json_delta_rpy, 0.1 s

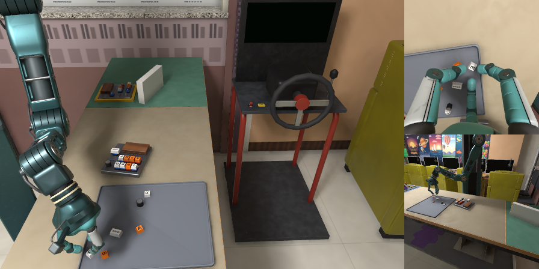R -6 -436 850, 0 0 -100, -31 95 0, 26, tips 0 -21 152, 18 11 152, -19 11 153. Base. Camera -61 -949 1495, 50 64 -58, 79 -62 1

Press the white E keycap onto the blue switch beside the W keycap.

{"arm": {"position": {"x": 0.8, "y": -0.2, "z": -1.0}}}
